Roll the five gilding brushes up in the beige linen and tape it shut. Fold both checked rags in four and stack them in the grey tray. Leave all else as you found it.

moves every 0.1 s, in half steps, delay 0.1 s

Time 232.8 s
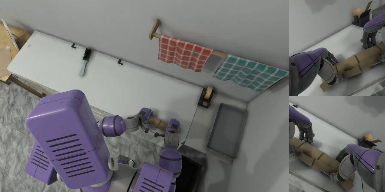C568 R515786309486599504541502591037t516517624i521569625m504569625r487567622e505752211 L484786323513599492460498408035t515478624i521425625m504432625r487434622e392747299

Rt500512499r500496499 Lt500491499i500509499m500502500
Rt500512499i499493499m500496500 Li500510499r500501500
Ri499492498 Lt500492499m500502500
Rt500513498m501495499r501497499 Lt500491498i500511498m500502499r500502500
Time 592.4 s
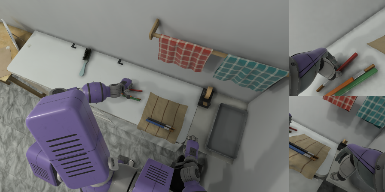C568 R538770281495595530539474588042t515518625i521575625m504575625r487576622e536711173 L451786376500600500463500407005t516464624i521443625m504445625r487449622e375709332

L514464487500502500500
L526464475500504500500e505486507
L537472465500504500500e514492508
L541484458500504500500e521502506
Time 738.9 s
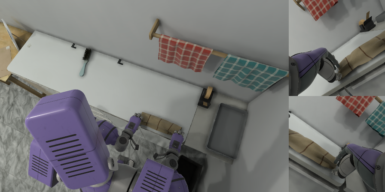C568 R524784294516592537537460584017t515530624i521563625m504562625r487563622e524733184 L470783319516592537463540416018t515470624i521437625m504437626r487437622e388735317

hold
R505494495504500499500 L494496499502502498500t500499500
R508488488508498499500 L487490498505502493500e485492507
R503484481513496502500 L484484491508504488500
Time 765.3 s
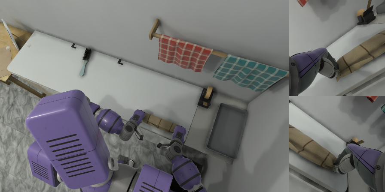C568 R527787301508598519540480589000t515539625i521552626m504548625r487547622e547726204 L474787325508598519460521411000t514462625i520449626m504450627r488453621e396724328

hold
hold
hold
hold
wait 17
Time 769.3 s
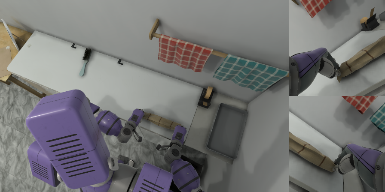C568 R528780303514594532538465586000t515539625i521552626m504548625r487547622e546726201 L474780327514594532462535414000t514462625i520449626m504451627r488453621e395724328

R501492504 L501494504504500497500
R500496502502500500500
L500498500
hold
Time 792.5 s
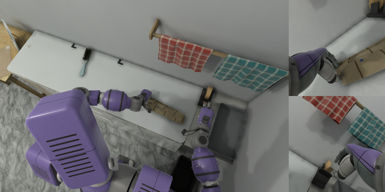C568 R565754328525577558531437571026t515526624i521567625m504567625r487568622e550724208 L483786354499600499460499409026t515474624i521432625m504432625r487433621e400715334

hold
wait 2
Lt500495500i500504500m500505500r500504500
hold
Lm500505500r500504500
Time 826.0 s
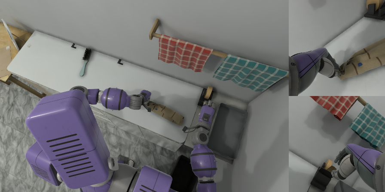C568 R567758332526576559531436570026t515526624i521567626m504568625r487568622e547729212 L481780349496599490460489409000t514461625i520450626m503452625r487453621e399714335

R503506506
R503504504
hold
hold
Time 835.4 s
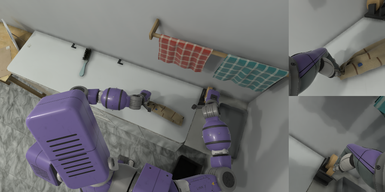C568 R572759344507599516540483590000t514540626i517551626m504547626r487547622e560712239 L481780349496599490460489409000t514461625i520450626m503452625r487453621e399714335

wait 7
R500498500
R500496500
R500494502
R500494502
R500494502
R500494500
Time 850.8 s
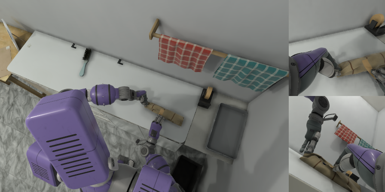C568 R500780324537544582517410540000t514539626i517551625m504546625r487547622e517750218 L480781347527586457461469413000t514461625i520450626m503452625r487453621e384714332

R500498502493500505500 L499500496t502493497i501497501m501495500r500492501
R500498502489500506500 L497500496t501505498i501490500m500487500r500489500
R500498502485500507500 L497498496502500500500t501509499i500486500m500484501r500486500
R502498502483500507500 L497498496t501512500i500487498m500488500r501492499
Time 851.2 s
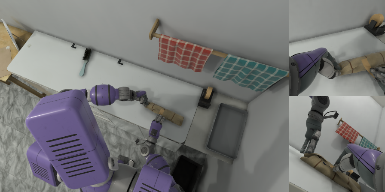C568 R500780325535552578521415547000t514539626i517551625m504546625r487547622e517750216 L480781346528586457461469413008t515464624i521442626m504441625r487442622e384714332

R503496504483500507500 L497498496t500507501i500493500r500493500
R501496504483500507500e510498496 L498498498t500502500m500499500
R503498504483500509500 L496498501i500501500
R503498504483500509500 L494496501502500498500
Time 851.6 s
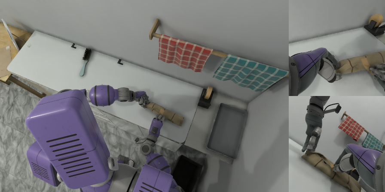C568 R501780325532562572525422557000t514540626i517551625m504546625r487547622e518749215 L479781345528586458461470413021t515471624i521435626m504435625r487436621e383715332

R503498504483500507500 L494494503
R501500504483500507500 L490494504501500496500
R501500506481500507500 L489492504501498496500
R501500506481500507500 L489492504501498496500
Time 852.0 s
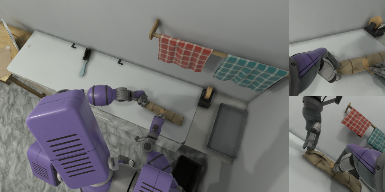C568 R501780326528573563530432567000t514540626i517551625m504546625r487547622e519749215 L477779346530586459461472412020t515471624i521436625m504436626r487435622e381714332

R503498504483500509500 L489492504
R503498504483500509500 L489492506501500496500
R503500506483500507500 L489490506
R503500506483500507500 L489490506501498496500
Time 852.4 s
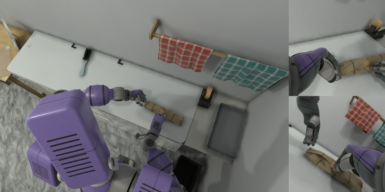C568 R501780326522583551534444576000t514540626i517551625m504546625r487547622e520749217 L475777347533586460460474412020t515471624i521436625m504436626r487435622e376713331

R503500504483500507500 L489488508501498496500
R503500504485500507500 L489490506499500496500
R503502504487500506500 L489490506499500496500
R501500504489500506500 L491490506
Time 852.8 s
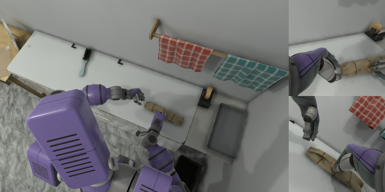C568 R502781327518589541536455582000t514540626i517551625m504546625r487547622e522749221 L472774349536585461460476412020t515471624i521436625m504436626r487435622e373711330

R500500502492500503500 L494494503500500498500
R500500500
R500500500498500500500
hold
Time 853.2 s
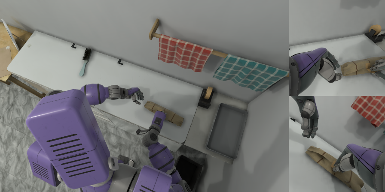C568 R502781327517591537537459583000t514540626i517551626m504547625r487547622e522749222 L472774349537584460460476412020t515471624i521436625m504436626r487435622e372711330

hold
hold
hold
hold
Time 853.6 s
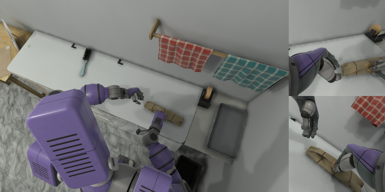C568 R502781327516591537537459583000t514540626i517551626m504547625r487547622e522749222 L472774349537584460460476412020t515471624i521436625m504436626r487435622e372711330

hold
hold
hold
hold
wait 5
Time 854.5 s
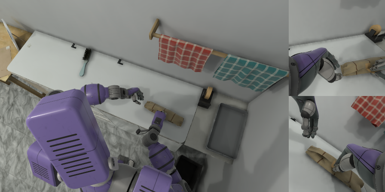C568 R502781327516591537537459583000t514540626i517551626m504547625r487547622e522749222 L472774349537584460460476412020t515471624i521436625m504436626r487435622e372711330

hold
hold
hold
hold
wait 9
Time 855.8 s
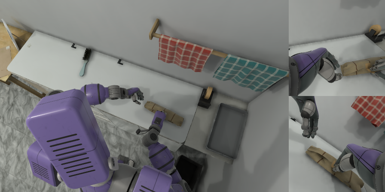C568 R502781327516591537537459583000t514540626i517551626m504547625r487547622e522749222 L472774349537584460460476412020t515471624i521436625m504436626r487435622e372711330

hold
hold
hold
hold
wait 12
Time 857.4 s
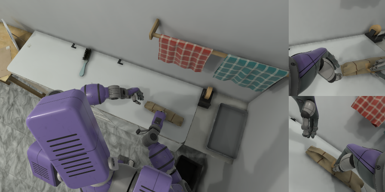C568 R502781327516591537537459583000t514540626i517551626m504547625r487547622e522749222 L472774349537584460460476412020t515471624i521436625m504436626r487435622e372711330

hold
hold
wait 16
R500498498504500499500
R498496498508500497500
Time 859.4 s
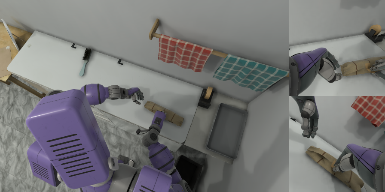C568 R502781327517591538537459583000t514540626i517551626m504547625r487547622e522749221 L472774349537584460460476412020t515471624i521436625m504436626r487435622e372711330

R498496498513500494500
R497496496517500493500e495500485
R497496496519500493500
R499496496517500491500
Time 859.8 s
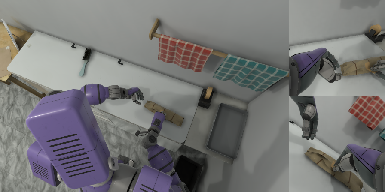C568 R501780327520587546535450579000t514540626i517551625m504546625r487547622e521749219 L472774349537584460460476412020t515471624i521436625m504436626r487435622e372711330

R499498496517500491500
R500498498519500493500
R500500498519502493500
R500498498519502491500
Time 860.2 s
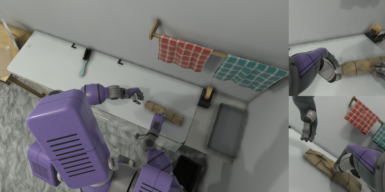C568 R501779326526577558532436570000t514540626i517551625m504546625r487547622e518750215 L472774349537584460460476412020t515471624i521436625m504436626r487435622e372711330

R497500496517500491500
R497500496517500493500
R500502498519500493500
R500502498519500493500e503500506
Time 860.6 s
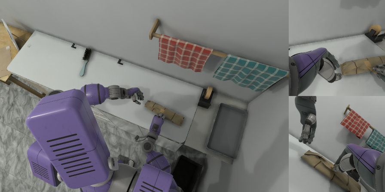C568 R501778326531567568528426561000t514540626i517551625m504546625r487547622e517750214 L472774349537584460460476412020t515471624i521436625m504436626r487435622e372711330

R498502498517500493500
R500504500519500491500
R500506500519500491500
R500506500517500493500
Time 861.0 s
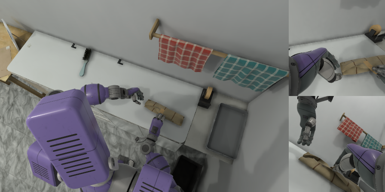C568 R501778326534556575523417551000t514540626i517551625m504546625r487547622e517750215 L472774349537584460460476412020t515471624i521436625m504436626r487435622e372711330

R500504502513500494500
R500504502509500494500
hold
R500502500502500500500
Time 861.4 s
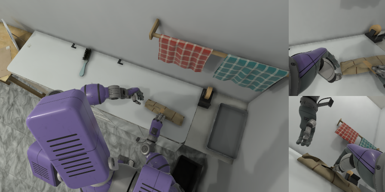C568 R501779327536546581519411542000t514540626i517550625m504546625r487547622e516751218 L472774349537584460460476412020t515471624i521436625m504436626r487435622e372711330

hold
hold
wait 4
R500500498t503523491i503488495m500497498r500502500
Rt502510496i503497499m500506500r500508500
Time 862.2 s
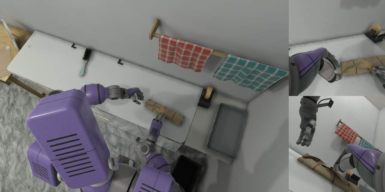C568 R501779327536545581519411541000t514539626i517550625m504546625r487547622e516751218 L472774349537584460460476412020t515471624i521436625m504436626r487435622e372711330

R500500498t501496498i502511501m500513501r500512500
R500498498t500491499i500511500m501513501
R499498496t500489499i500513499m501514500r500509500
Rt500490499i501506499m500506499
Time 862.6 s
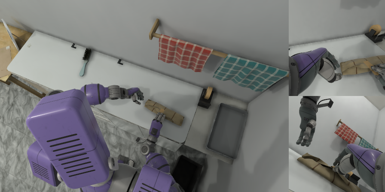C568 R501779326537545581519411541009t515535624i521559626m504559626r487559622e516751217 L472774349537584460460476412020t515471624i521436625m504436626r487435622e372711330

Rt500494499i500501500m500502500
hold
hold
Rt500500501
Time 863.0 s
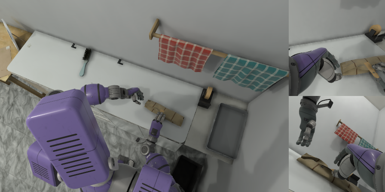C568 R501779326537545581519411541020t515528623i521562625m504563625r487563622e516751217 L472774349537584460460476412020t515471624i521436625m504436626r487435622e372711330

hold
R497500496t501502501
R497498492
R494496487t501503500
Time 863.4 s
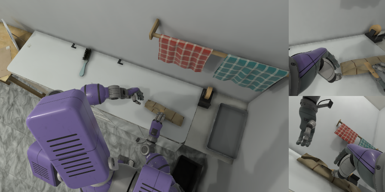C568 R501779326537545581519411541019t515528624i521562625m504562625r487563622e516751217 L472774349537584460460476412020t515471624i521436625m504436626r487435622e372711330

R493496485500498500500
R493496485t500502500
R493496485t500502500
R493496483498500500500
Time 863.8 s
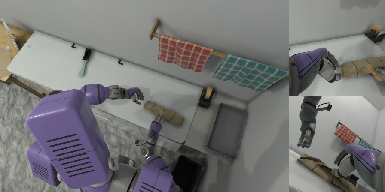C568 R500778322536545582519411541017t516531624i521562625m504562625r487563622e517750215 L472774349537584460460476412020t515471624i521436625m504436626r487435622e372711330

R495496483496500501500
R497496482496500503500t499500500
R497496484
R500496486498500500500
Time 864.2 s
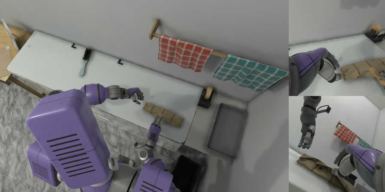C568 R498777318535548581520412544015t515532624i521562625m504562625r487563622e517749211 L472774349537584460460476412020t515471624i521436625m504436626r487435622e372711330

R500496490
hold
hold
hold
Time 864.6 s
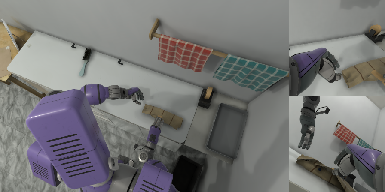C568 R498776316535548580520412544015t515532624i521562625m504562625r487563622e518748209 L472774349537584460460476412020t515471624i521436625m504436626r487435622e372711330

hold
Rt500499500
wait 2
L501500496504500501500t500502500i500498500m500499499r500498500
L502502487508500501500t500507500i500493500m500493499r500493500
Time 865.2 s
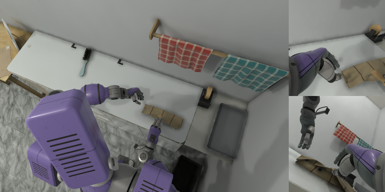C568 R498776317535548580520412544016t515531624i521562625m504562625r487563622e518749209 L472774349537584461460476411020t515471624i521436625m504436626r487435622e372711330

L501504480513500502500t500508500i500492500m500492500r500492500e497504496
L502506475517500503500
L504506475517500503500
R500500502 L505506473517502503500
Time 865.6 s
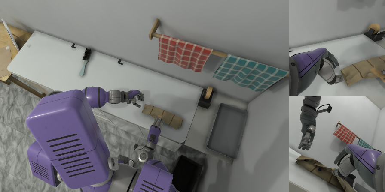C568 R498776317535548580520412544016t515531624i521562625m504562625r487563622e518749209 L472775345535589470460485409035t515478624i521428625m504428625r487427622e372713328

L506506475519502503500
L508508474521502504500
Rt500501500 L508508474521500504500
L508508476519500503500
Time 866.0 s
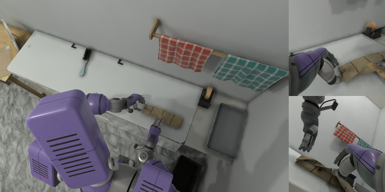C568 R498776317535548580520412544016t515531624i521562625m504562625r487563622e518749210 L473776341532593481460496409036t515479624i521428625m504428625r487427622e373717326

R500500502 L510510478519500503500
L512510478519500503500
R502500502 L514510477519498503500
R502500502 L513512480517498505500
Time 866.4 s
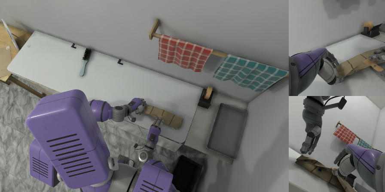C568 R498776317535548580520412544016t515532624i521562625m504562625r487563622e518749210 L476778336530595497460510409036t515479624i521428625m504428625r487427622e377725323

L510514486515500504500
R500500502 L505518493513500502500
R500500502 L502522498509500503500e509510494
R500500502 L502526498e508508497
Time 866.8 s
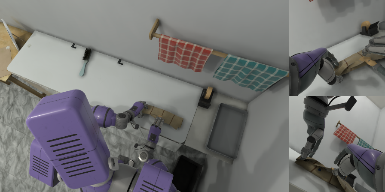C568 R499776317535548580520412544015t515532624i521562625m504562625r487563622e518749210 L477782333527596507460518410036t515479624i521428625m504428625r487427622e380729321

Rt500499500 L502520500502500500500e505506495
R500500502 L500514500
L500506500
hold
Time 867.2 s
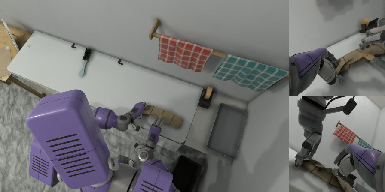C568 R499776318535548580520412544016t515531624i521562625m504562625r487563622e518749210 L477786333527596509460520410036t515479624i521428625m504428625r487427622e381730320

Rt500500499
hold
hold
hold
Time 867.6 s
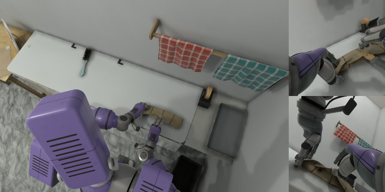C568 R499776318535548580520412544016t515531624i521562625m504562625r487563622e518749210 L477786333527596509460519410036t515479624i521428625m504428625r487427622e381730320

L500502500
Rt500501501 L500504500
L500504500
hold
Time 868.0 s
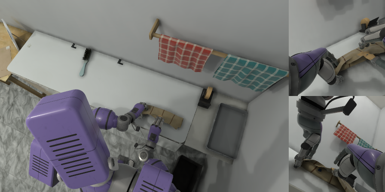C568 R499776318535548580520412544016t515531624i521562625m504562625r487563622e518749210 L477786333527596509460520410036t515479624i521428625m504428625r487427622e381730320

L500504502
hold
hold
Lt500498500i500502500m500503500r500503500
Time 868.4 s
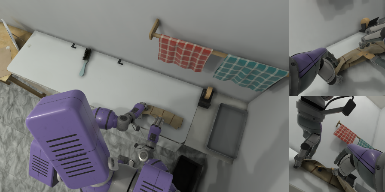C568 R499776318535548580520412544016t515532625i521562625m504562625r487563622e518749210 L477786333527596508460519410036t515479624i521428625m504428625r487427622e381730320

L502504502504500499500t500495500i500504500m500505500r500505500
L503504504506500499500m500505500r500505500
L501502504506498497500i500504500m500505500r500505500
Rt499499500 L501502504506500497500t499497500i500504500m500505500r500505500
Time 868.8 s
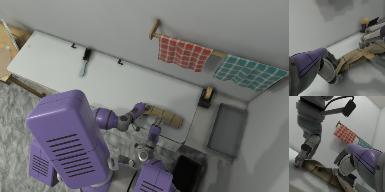C568 R499776318535548580520412544016t515532625i521562625m504562625r487563622e518749210 L478787334528595511461522411027t516474624i521432625m504433625r487432622e381731319

L503502504506500497500i500504500m500505500r500505500
L503502506506500497500t499497500i500504500m500505500r500505500
L503502506506500497500t500497500i500504500m500505500r500505500
L501502506506500499500i500504501m500505500r500505500
